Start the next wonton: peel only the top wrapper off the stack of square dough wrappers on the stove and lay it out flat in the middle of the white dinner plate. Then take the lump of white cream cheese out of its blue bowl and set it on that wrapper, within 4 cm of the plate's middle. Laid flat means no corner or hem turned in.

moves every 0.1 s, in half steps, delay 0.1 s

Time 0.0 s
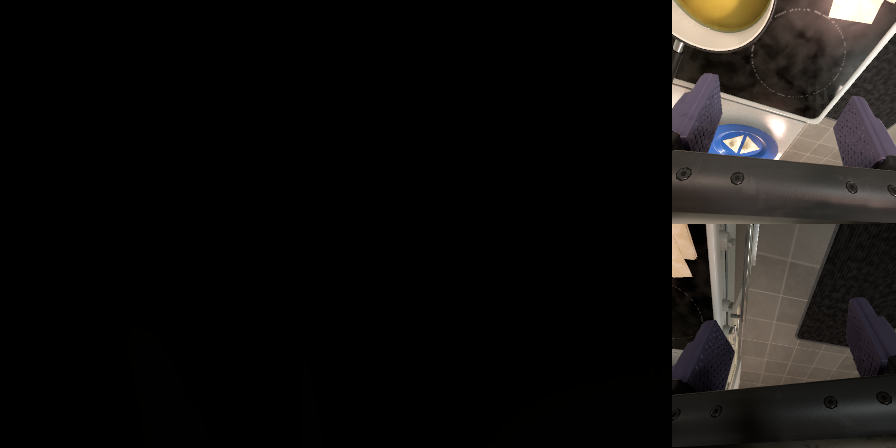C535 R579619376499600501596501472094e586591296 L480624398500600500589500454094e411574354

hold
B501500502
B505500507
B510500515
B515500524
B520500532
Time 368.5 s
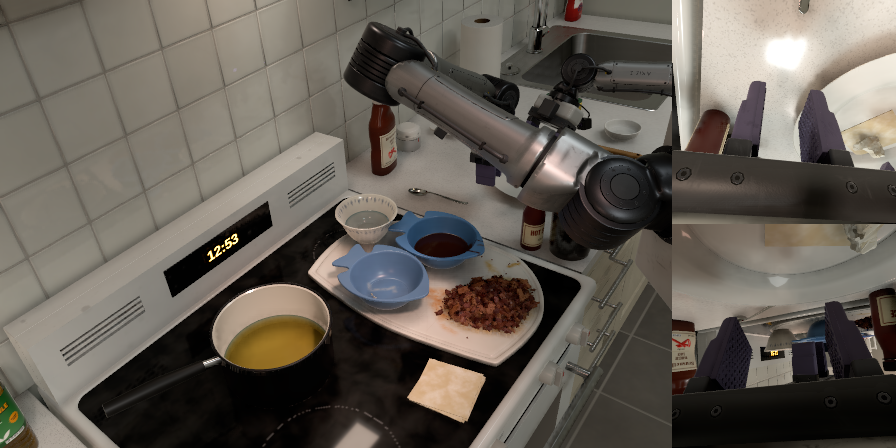C535 R591667545447577465558503419062e687629521 L564670520500600500550500587030e511585472

hold
hold
hold
hold
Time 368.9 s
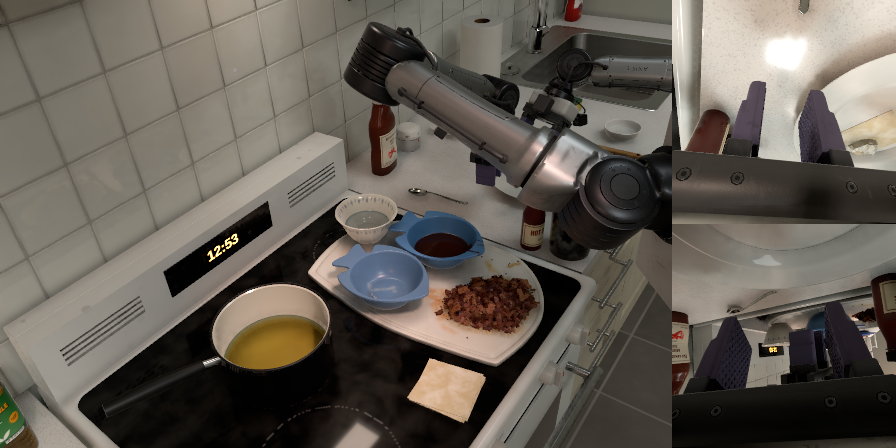C535 R591667545447577465558502419062e687629521 L564671520500600500550500587030e511585472

R502502501505492496460
R503502502511482491460
R504502505515474489460
R505502506519472486500
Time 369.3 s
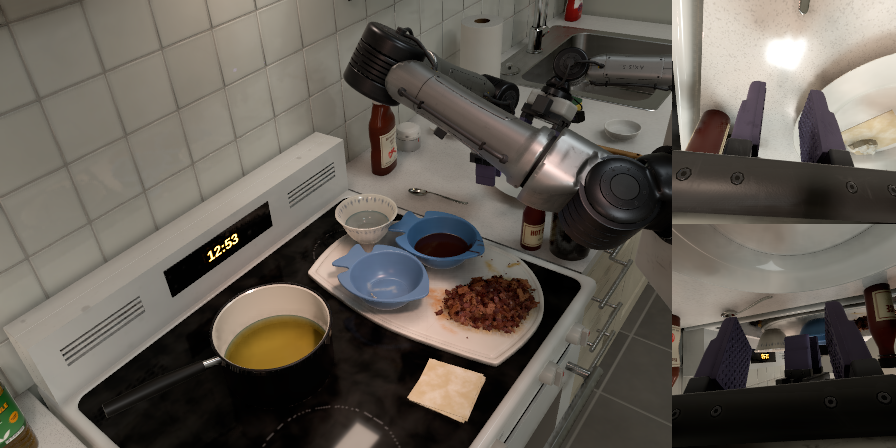C535 R592667545455582464567504426055e683627521 L564671520500600500550500587030e511585472

R505504506519470486460
R505504506520470485460
R505506506520470485463
R505504506522470486500
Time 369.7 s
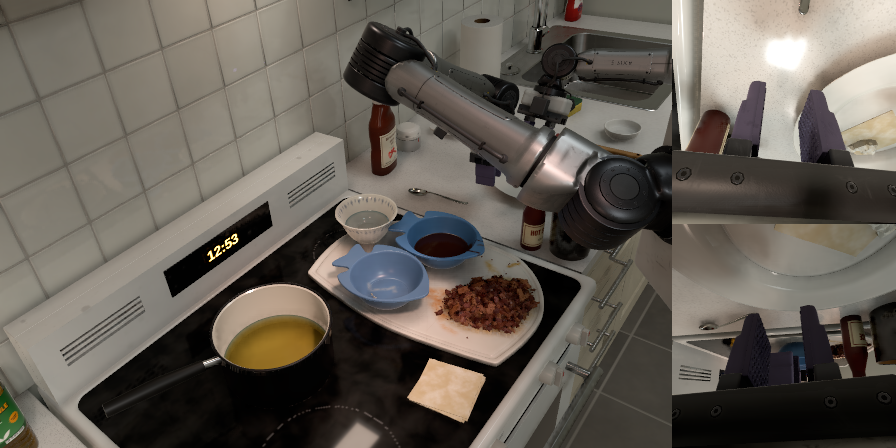C535 R593668547471590469581506442022e677622520 L564671520500600500550500587030e511585472

R505504506521470487500
R507504507519470486500
R505506506520470485500
R505506506522472486500
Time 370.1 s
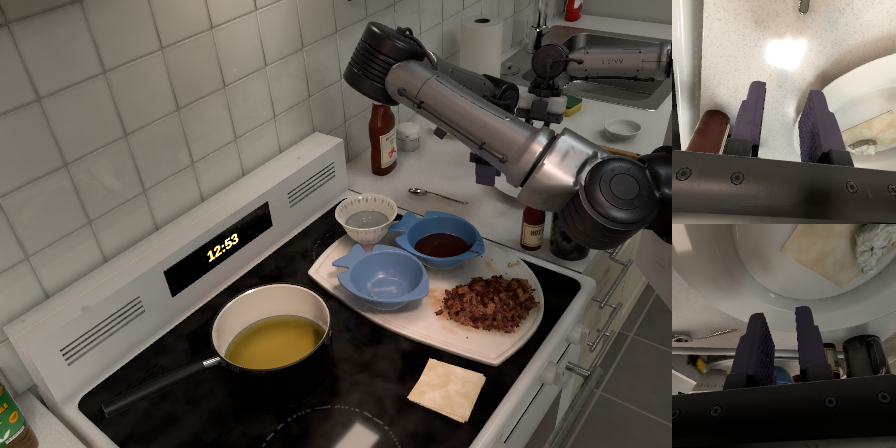C535 R594669548484596476591505460017e673620520 L564671520500600500550500587030e511585472

R505506506521472490500
R505506506520470492500
R504506508522468496500
R503508507523468499500
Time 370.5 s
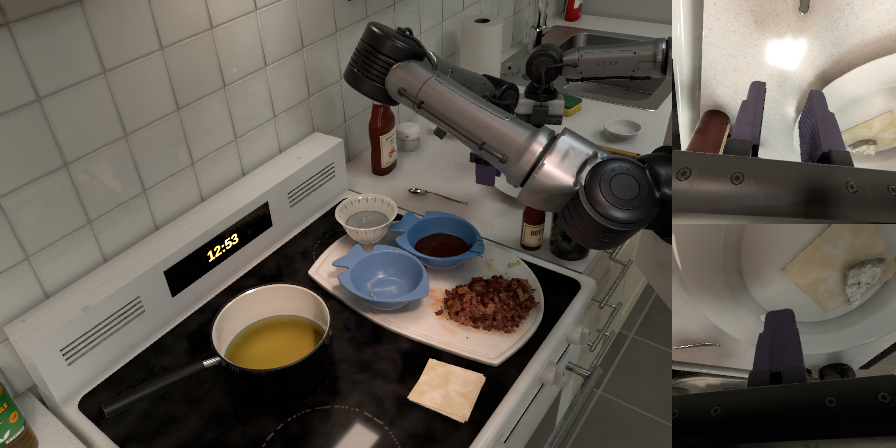C535 R595671549495599491599503483000e671616519 L564671520500600500550500587030e511585472

R504508508523470501500
R503508507522470503500
R503508507521468502500
R504508505522468500500
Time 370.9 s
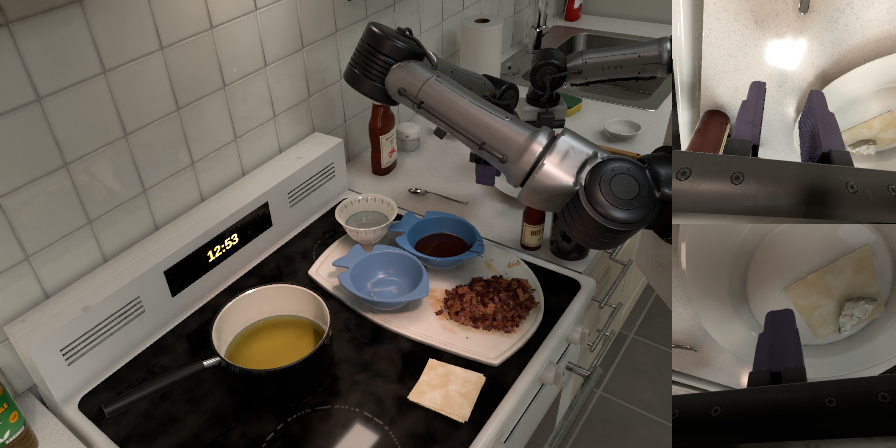C535 R596672551495600505600505506000e674615520 L564671520500600500550500587030e511585472

R504508505523470501500
R502510504522470503500
R502510504522468503500
R502510504522470500500
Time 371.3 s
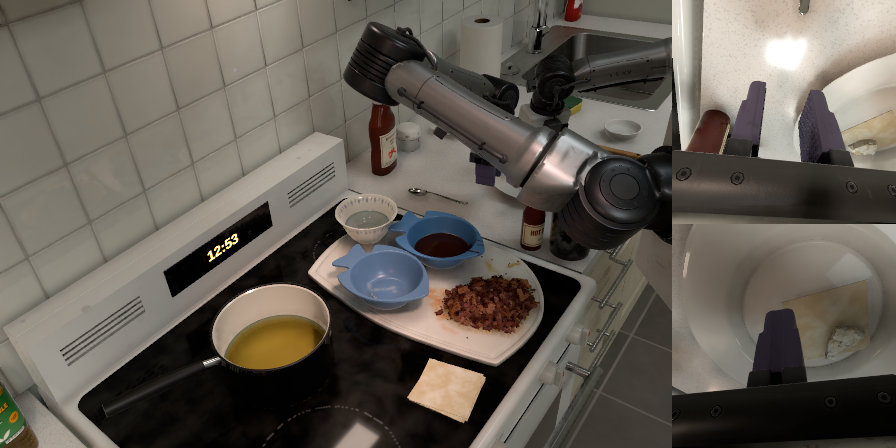C535 R596674552491598520596503529000e678613520 L564671520500600500550500587030e511585472

R502508504519474501500
R501506503513480502500
R502504501509490501500
hold
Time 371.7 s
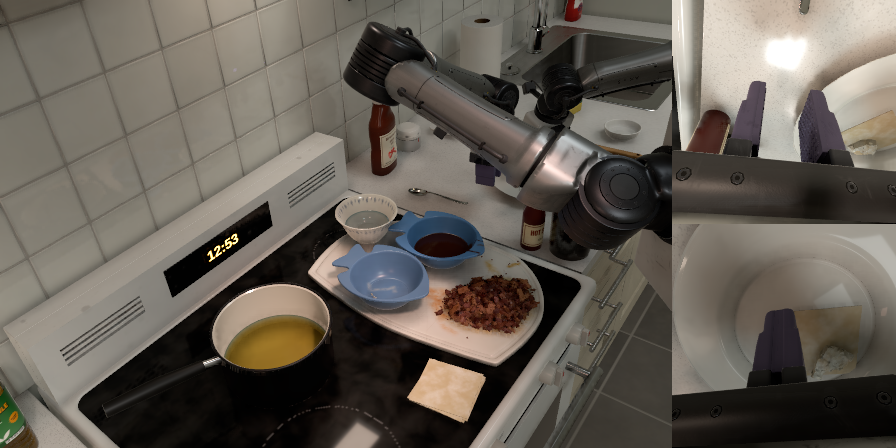C535 R597676552487595528590500543000e680613521 L564671520500600500550500587030e511585472

R500500500500500500500
hold
hold
hold
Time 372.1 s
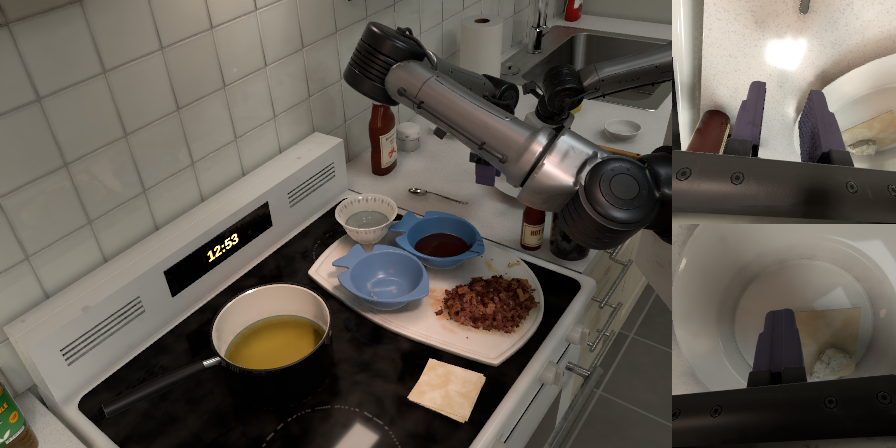C535 R597676552487595528590500543000e680613521 L564671520500600500550500587030e511585472

R500514500
R502528501498500499500
R502540501497500498500
R501540503
R501536503
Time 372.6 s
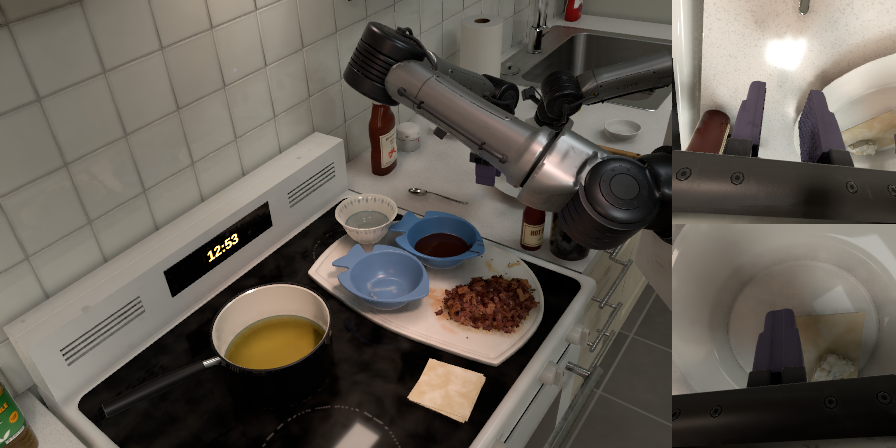C535 R597682552487595527590500543000e679617521 L564671520500600500550500587030e511585472

R502526501
R500518500
R500510500
R500508500
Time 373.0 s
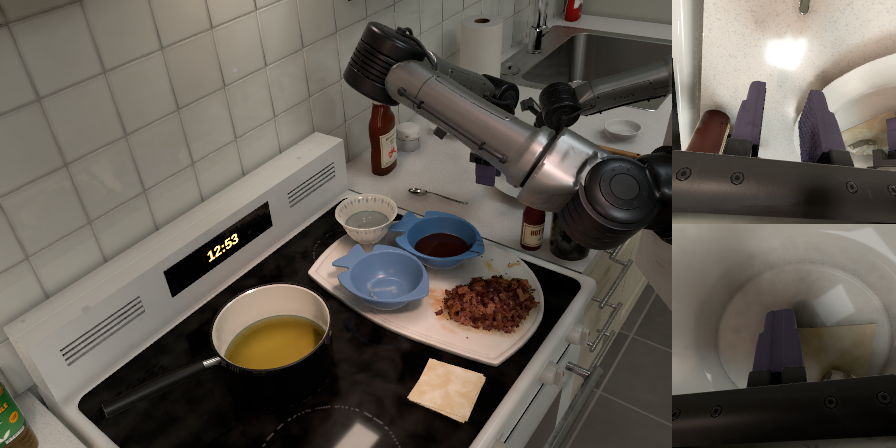C535 R597687553487595527590500543000e679620521 L564671520500600500550500587030e511585472

R500508500
R500506500498500499500
hold
hold
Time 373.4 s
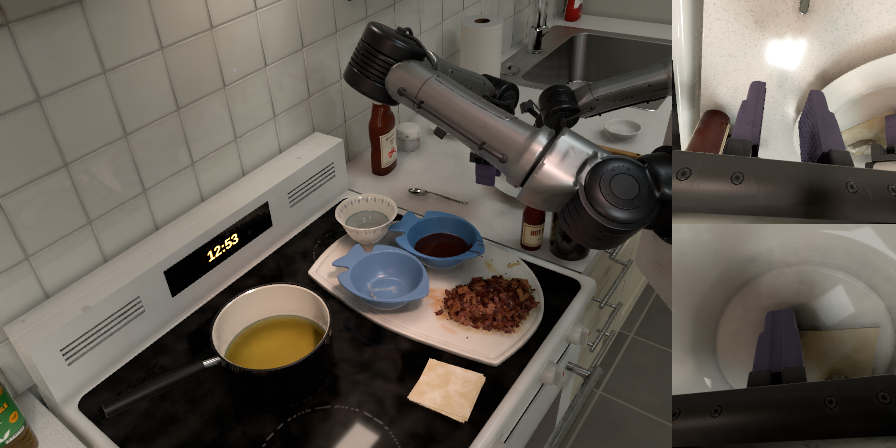C535 R597688553488596526590500543000e678620521 L564671520500600500550500587030e511585472

hold
hold
R494504501
R489504502
R486502503
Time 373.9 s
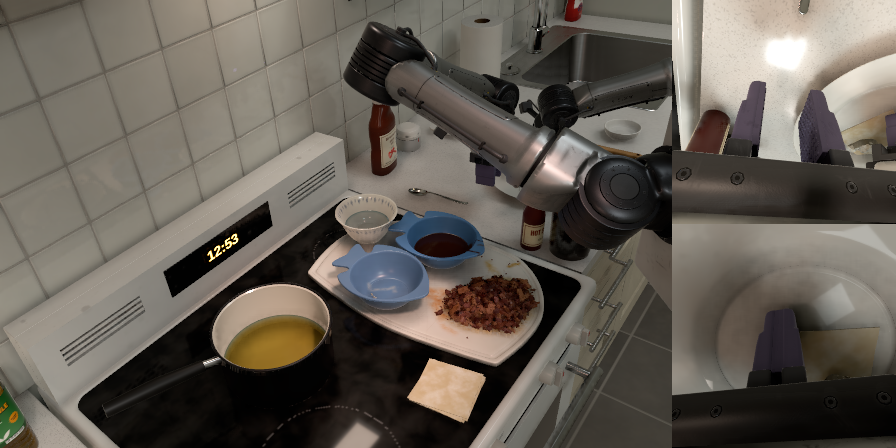C535 R596688553488596526590500543000e677620520 L564671520500600500550500587030e511585472

R486502503
R486502503
R485502504
R485502504
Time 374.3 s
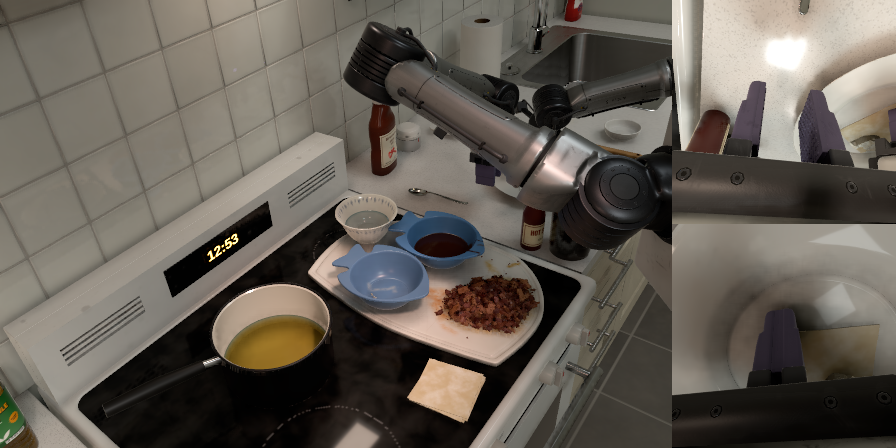C535 R593688554488596526590500543000e674621520 L564671520500600500550500587030e511585472

R488502504
R492502502
hold
hold
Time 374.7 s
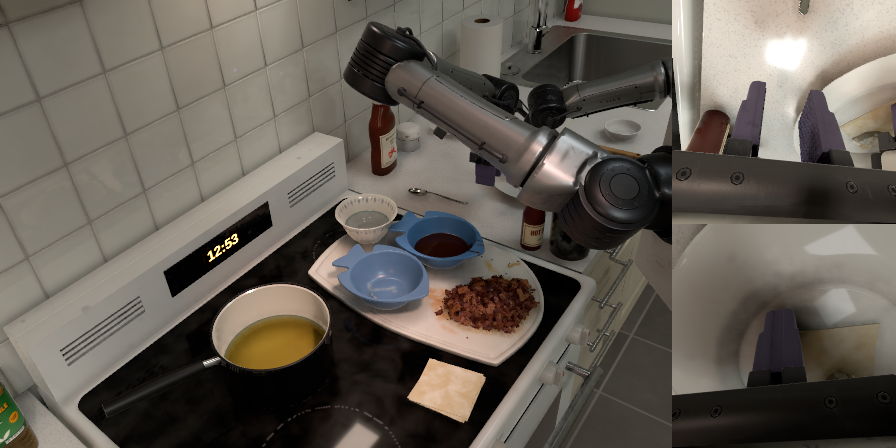C535 R591688554488596526590500543000e672622519 L564671520500600500550500587030e511585472

hold
R500496500
R500488500
R500472500
R501456498
R504440498502502501500
